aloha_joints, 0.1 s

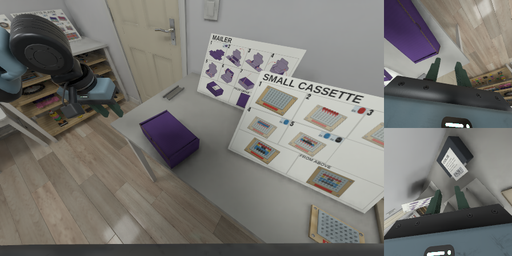R joints 140 97 -85 82 -76 81 -121, 451 -656 231, 58 19 -79, -76 -24 -61, 32. L joints 142 53 -98 113 91 -85 -120, 525 251 177, 27 -1 -96, 0 100 -1, 36. Torso joints 331. Base. Camera 217 0 449, 67 0 -75, 0 -100 0
[2.483, 0.928, -1.712, 1.971, 1.587, -1.475, -2.103, 0.33, 2.445, 1.694, -1.479, 1.431, -1.318, 1.408, -2.120, 0.29, 0.331, 0.000, 0.000, 0.000]

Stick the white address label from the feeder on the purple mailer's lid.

[2.484, 0.928, -1.714, 1.971, 1.587, -1.474, -2.103, 0.33, 2.417, 1.738, -1.582, 1.426, -1.279, 1.295, -2.202, 0.29, 0.331, 0.000, 0.000, 0.000]
